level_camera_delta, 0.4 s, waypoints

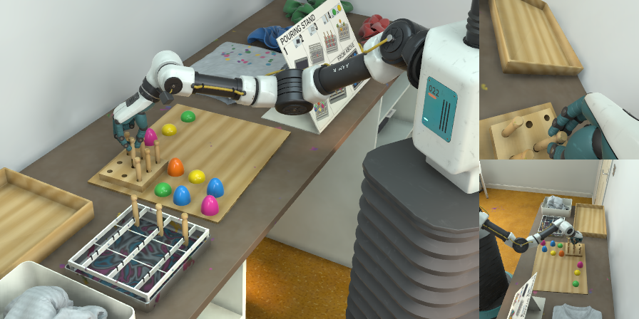R -270 926 1453, 0 100 0, -97 0 -23, 4, tips 15 35 124, 24 56 125, 6 53 125, -10 40 61, -21 40 55. Base. Camera 1025, 0 56 83, 100 0 0

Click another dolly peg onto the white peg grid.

R470460440500499500496t500511497i499495498m500495497r500500498l500500497 B500500501
